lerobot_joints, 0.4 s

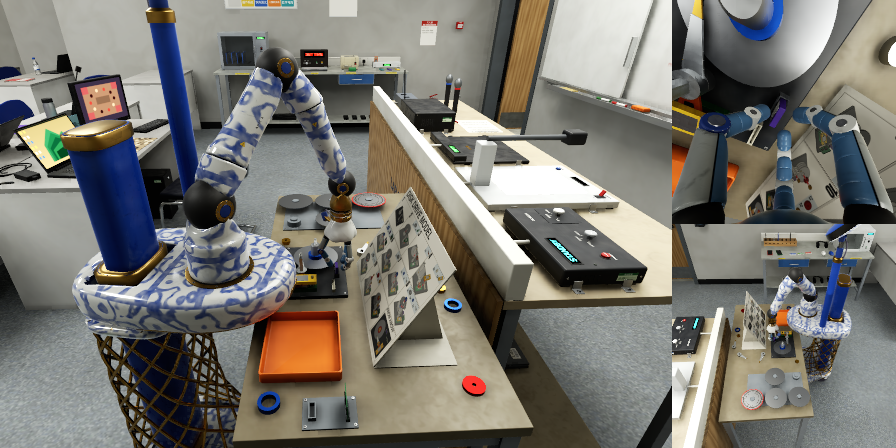R joints -61 35 -22 128 33 23 2, 317 236 855, -2 -1 -100, 99 17 -2, 29, tips 0 -26 146, 17 10 146, -18 11 146. Torso joints 576. Base. Camera 450 -742 1512, -13 87 -47, 99 15 0
{"j1.pos": -61.3, "j2.pos": 34.8, "j3.pos": -21.6, "j4.pos": 128.3, "j5.pos": 33.3, "j6.pos": 23.4, "j7.pos": 2.3, "grip.pos": 20, "thumb_x.pos": 0.0, "thumb_y.pos": -26.5, "thumb_z.pos": 146.3, "index_x.pos": 17.2, "index_y.pos": 10.4, "index_z.pos": 145.8, "middle_x.pos": -17.7, "middle_y.pos": 10.6, "middle_z.pos": 145.5, "t1.pos": 576.5, "forward.pos": 0.0, "left.pos": 0.0, "turn_left.pos": 0.0}

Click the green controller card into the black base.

{"j1.pos": -58.5, "j2.pos": 27.2, "j3.pos": -25.4, "j4.pos": 133.8, "j5.pos": 28.9, "j6.pos": 23.9, "j7.pos": -1.1, "grip.pos": 25, "thumb_x.pos": 0.0, "thumb_y.pos": -26.4, "thumb_z.pos": 146.3, "index_x.pos": 22.2, "index_y.pos": 12.4, "index_z.pos": 146.8, "middle_x.pos": -21.6, "middle_y.pos": 12.4, "middle_z.pos": 145.8, "t1.pos": 576.5, "forward.pos": 0.0, "left.pos": 0.0, "turn_left.pos": 0.0}
